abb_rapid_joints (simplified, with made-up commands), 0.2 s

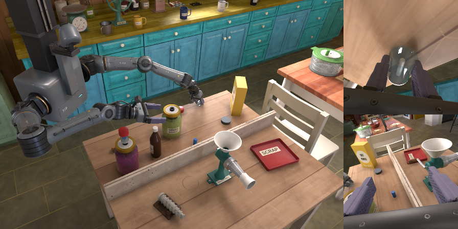R joints 112 39 -104 114 -22 -30 -62, 611 4 385, 78 57 -26, 59 -81 0, 94. L joints 90 36 -141 34 -43 15 -173, 664 630 27, 28 37 -89, -95 23 -21, 40. Torso joints 402. Base. Camera 983 -871 1180, -26 72 -64, 94 35 2
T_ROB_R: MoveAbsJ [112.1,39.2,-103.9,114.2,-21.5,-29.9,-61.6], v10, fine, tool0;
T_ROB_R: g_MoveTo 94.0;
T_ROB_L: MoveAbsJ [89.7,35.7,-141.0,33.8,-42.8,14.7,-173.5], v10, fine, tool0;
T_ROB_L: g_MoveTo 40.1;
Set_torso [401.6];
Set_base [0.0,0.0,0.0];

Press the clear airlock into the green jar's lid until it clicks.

T_ROB_R: MoveAbsJ [112.1,39.1,-103.9,114.1,-21.5,-30.0,-61.6], v10, fine, tool0;
T_ROB_L: MoveAbsJ [95.5,38.9,-140.5,41.7,-45.2,10.9,-173.0], v200, fine, tool0;
T_ROB_L: g_MoveTo 0.8;
